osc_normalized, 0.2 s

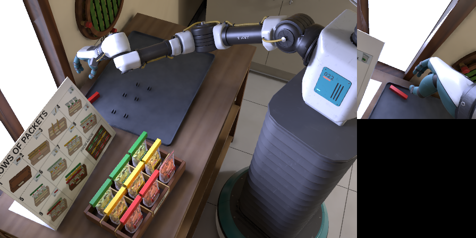R 433 -750 981, 22 -12 -97, 26 -95 18, 33, tips 15 23 124, 23 70 125, 6 70 125, -10 40 66, -22 39 59. Base. Camera 871 180 2044, -41 -41 -82, -71 70 0

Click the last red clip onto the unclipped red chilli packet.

[0.002, -0.007, -0.225, 0.000, 0.000, 0.000, 0.32, 0.000, 0.000, 0.000, 0.000, 0.000, 0.000, 0.000, 0.000, 0.000, 0.000, 0.000, 0.000, 0.000, 0.000, 0.000, 0.000, 0.000, 0.000]
